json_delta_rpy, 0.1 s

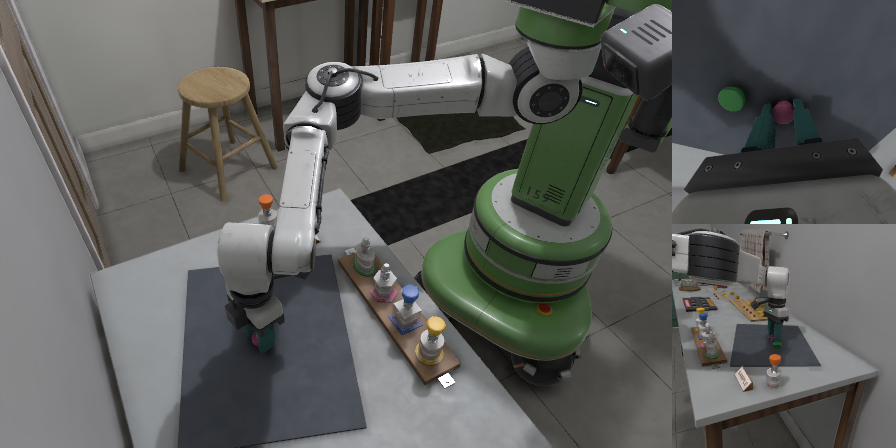R 902 -171 23, 0 0 -100, 17 99 0, 28. Base. Camera 1213 256 802, -55 -46 -70, -64 77 1

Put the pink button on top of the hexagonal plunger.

{"arm": {"position": {"x": 0.3, "y": 0.0, "z": 7.7}, "grip": 0.19}}
